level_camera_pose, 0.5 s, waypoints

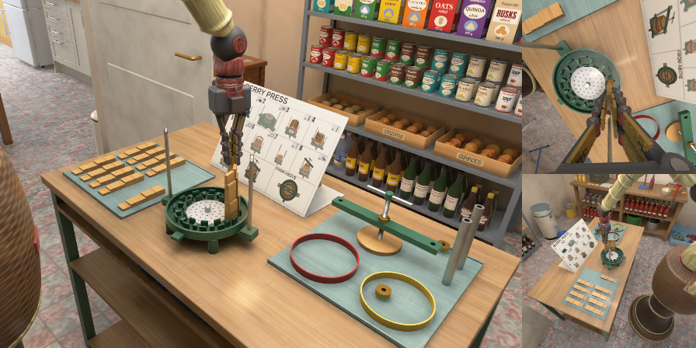R -55 482 959, 3 100 -5, 88 0 47, 7. Base. Camera 678, 2 48 88, 100 -4 0
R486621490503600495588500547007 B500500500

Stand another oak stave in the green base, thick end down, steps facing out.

R487622488501600499588500547000
